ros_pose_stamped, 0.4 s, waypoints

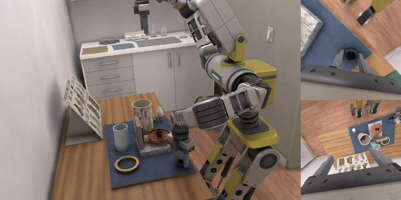R 369 -305 1318, 0 0 -100, 0 100 0, 110. L 315 148 834, 0 0 -100, -53 85 0, 43. Base. Camera 531 1052 1551, -11 -90 -42, -99 15 -8
right_pose: {position: {x: 0.3694, y: -0.3046, z: 1.3176}, orientation: {x: 0.000, y: -1.000, z: 0.000, w: 0.000}}
right_gripper: {position: 0.1100}
left_pose: {position: {x: 0.3148, y: 0.1479, z: 0.8339}, orientation: {x: 0.275, y: -0.961, z: -0.001, w: 0.002}}
left_gripper: {position: 0.0426}
base: {forward: 0.0000, left: 0.0000, turn_left: 0.000}

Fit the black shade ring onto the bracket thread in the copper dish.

right_pose: {position: {x: 0.3689, y: -0.3042, z: 1.3175}, orientation: {x: 0.000, y: -1.000, z: 0.000, w: 0.000}}
left_pose: {position: {x: 0.3300, y: 0.1152, z: 0.8839}, orientation: {x: 0.363, y: -0.932, z: 0.000, w: 0.001}}
left_gripper: {position: 0.0377}
base: {forward: -0.0002, left: 0.0001, turn_left: 0.000}
